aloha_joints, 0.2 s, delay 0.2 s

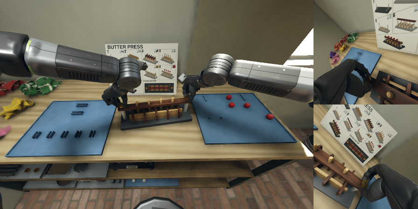R joints 111 35 -101 99 71 -60 54, 580 -95 121, -1 0 -100, 96 29 -1, 18, tips 14 30 124, 23 64 125, 7 63 125, -10 41 58, -21 40 53. L joints 130 30 -124 107 86 -93 136, 503 213 122, 0 0 -100, -40 -92 0, 18, tips 16 -30 124, 24 -62 125, 6 -63 126, -9 -40 58, -21 -40 53. Torso joints 193. Base. Head 6 37. Camera 155 8 497, 69 8 -72, 10 -99 -2
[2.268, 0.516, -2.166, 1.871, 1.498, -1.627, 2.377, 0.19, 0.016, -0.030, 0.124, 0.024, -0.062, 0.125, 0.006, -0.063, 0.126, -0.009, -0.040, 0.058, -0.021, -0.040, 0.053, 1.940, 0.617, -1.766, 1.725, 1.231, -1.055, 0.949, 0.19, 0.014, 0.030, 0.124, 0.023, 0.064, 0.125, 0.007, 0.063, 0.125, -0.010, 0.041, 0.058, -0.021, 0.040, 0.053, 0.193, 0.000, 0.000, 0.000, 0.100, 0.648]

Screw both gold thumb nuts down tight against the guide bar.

[2.315, 0.829, -2.168, 2.112, 1.171, -1.212, 1.613, 0.03, 0.016, -0.046, 0.119, 0.022, -0.053, 0.123, 0.006, -0.054, 0.122, -0.010, -0.041, 0.057, -0.021, -0.041, 0.051, 1.975, 0.356, -1.805, 1.596, 1.187, -1.594, 1.842, 0.04, 0.017, 0.045, 0.120, 0.023, 0.058, 0.123, 0.006, 0.056, 0.122, -0.010, 0.041, 0.057, -0.021, 0.041, 0.052, 0.191, 0.000, 0.000, 0.000, 0.100, 0.648]
